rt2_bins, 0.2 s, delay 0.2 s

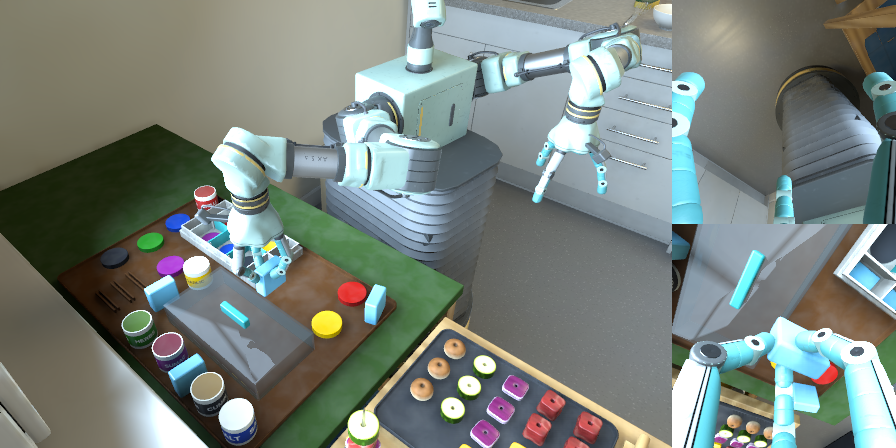R 239 -629 922, 0 0 -100, -19 98 0, 24, tips 0 -18 146, 18 10 146, -18 11 146. L 452 -12 946, 0 0 -100, 0 -100 0, 142, tips 0 82 147, 71 -41 147, -71 -41 147. Base. Camera 821 -921 1547, -60 48 -63, 64 77 -2

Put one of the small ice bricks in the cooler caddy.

0 101 138 118 128 128 125 239 128 128 128 128 128 128 128 128 128 128 128 128 128 128 128 0 128 128 128 128 128 128 128 128 128 128 128 128
